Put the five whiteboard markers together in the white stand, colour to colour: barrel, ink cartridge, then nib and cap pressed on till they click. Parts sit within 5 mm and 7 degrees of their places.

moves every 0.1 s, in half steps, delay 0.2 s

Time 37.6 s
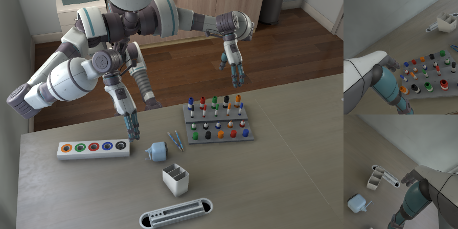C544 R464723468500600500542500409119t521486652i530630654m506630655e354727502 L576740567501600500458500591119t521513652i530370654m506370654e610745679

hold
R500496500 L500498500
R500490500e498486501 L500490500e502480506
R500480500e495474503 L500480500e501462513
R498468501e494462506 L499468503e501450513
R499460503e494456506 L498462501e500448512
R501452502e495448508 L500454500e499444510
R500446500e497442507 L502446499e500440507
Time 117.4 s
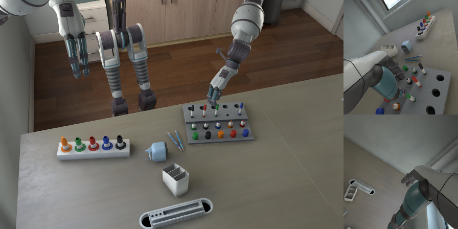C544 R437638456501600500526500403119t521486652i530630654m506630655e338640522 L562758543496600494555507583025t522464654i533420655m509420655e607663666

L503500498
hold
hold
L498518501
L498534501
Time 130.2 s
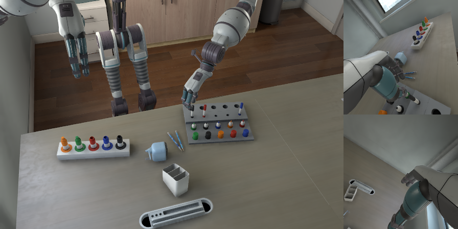C544 R437639456501600500526500403119t521486652i530630654m506630655e338640522 L535756537496600494555507583024t521464653i534420654m509420655e605664653

L562520522
L532518513
L514510503
hold
hold
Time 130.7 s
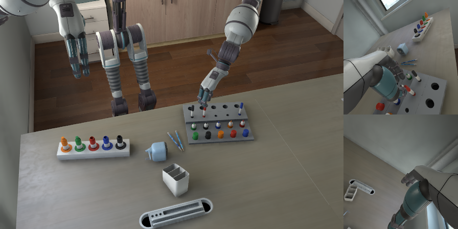C544 R437639456501600500526500403119t521486652i530630654m506630655e338640522 L549759542496600494555507583024t521464653i534420654m509420655e606663661

hold
L500516500
L500534500
L500540500
L500530500
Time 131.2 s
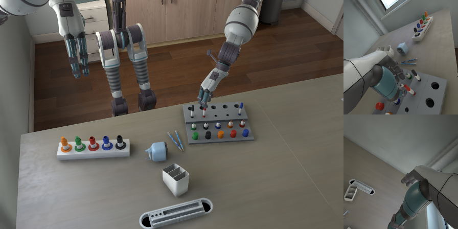C544 R437638456501600500526500403119t521486652i530630654m506630655e338640522 L549762542496600495555507583024t521464653i534420654m509420655e606664660

L500514500
hold
hold
hold
hold
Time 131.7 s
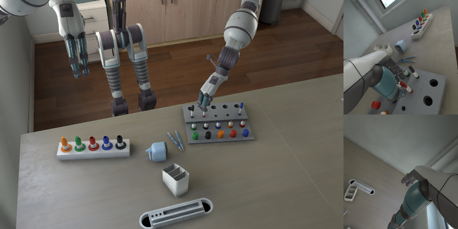C544 R437638456501600500526500403119t521486652i530630654m506630655e338640522 L549766542496600494555507583024t521464653i534420654m509420655e606666660

Lt501492500i496508500m497503500
hold
hold
hold
Lt500497500i500503500
Lt500496500i500504500
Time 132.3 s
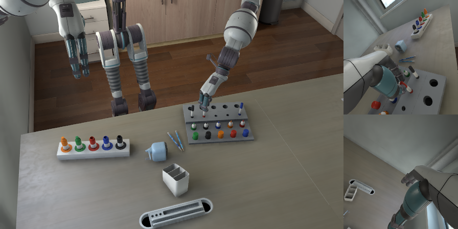C544 R437639456501600500526500403119t521486652i530630654m506630655e338640522 L549766542496600494555507583012t522457653i530427655m506422655e606666660

Lt500495499i500505499
Lt500495498i500506498
L500502500t500494498
Lt500494497i500505497
hold
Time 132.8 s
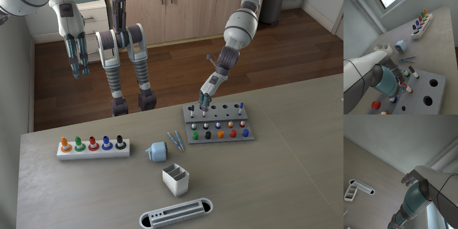C544 R437639456501600500526500403119t521486652i530630654m506630655e338640522 L549766542496600494555507583010t521456654i530429655m506422655e606666660

hold
hold
L500474500e504484502
L500446500e508472509
L499412498e509462518
